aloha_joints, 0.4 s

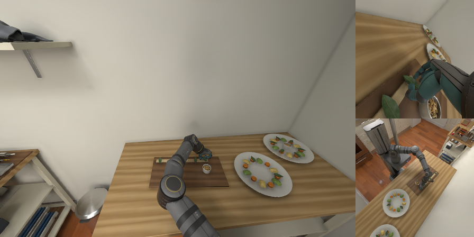R joints -43 82 -80 73 45 64 66, 580 -79 25, 0 -2 -100, 8 -100 2, 8, tips 15 24 91, 15 51 92, 5 36 59. Torso joints 533. Base. Camera 30 151 688, 85 -8 -52, -9 -100 0
[-0.744, 1.433, -1.394, 1.283, 0.781, 1.111, 1.155, 0.09, 0.015, 0.024, 0.091, 0.015, 0.051, 0.092, 0.005, 0.036, 0.059, 0.533, 0.000, 0.000, 0.000]

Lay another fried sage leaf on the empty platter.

[-0.723, 1.241, -1.358, 1.566, 0.855, 0.791, 0.629, 0.06, 0.015, 0.026, 0.090, 0.015, 0.049, 0.091, 0.005, 0.036, 0.059, 0.533, 0.000, 0.000, 0.000]
